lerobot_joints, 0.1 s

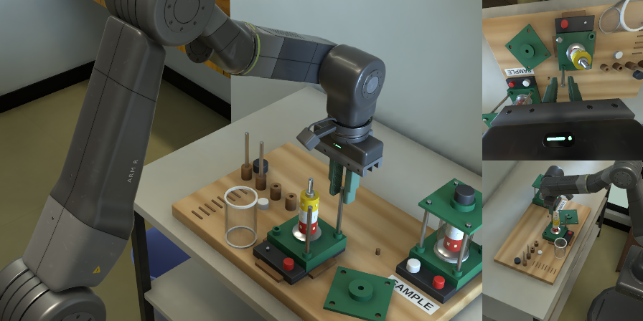R joints -2 37 79 0 64 2, 585 -46 165, 0 0 -100, -1 100 0, 20. Torso joints 457. Base. Camera -182 -663 946, 53 60 -59, 75 -66 0
{"j1.pos": -2.1, "j2.pos": 36.9, "j3.pos": 78.8, "j4.pos": 0.1, "j5.pos": 64.0, "j6.pos": 1.7, "grip.pos": 18, "t1.pos": 456.5, "forward.pos": 0.0, "left.pos": 0.0, "turn_left.pos": 0.0}

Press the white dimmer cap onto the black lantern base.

{"j1.pos": -2.7, "j2.pos": 34.6, "j3.pos": 76.8, "j4.pos": 0.1, "j5.pos": 68.3, "j6.pos": 2.3, "grip.pos": 34, "t1.pos": 456.5, "forward.pos": 0.0, "left.pos": 0.2, "turn_left.pos": 0.0}
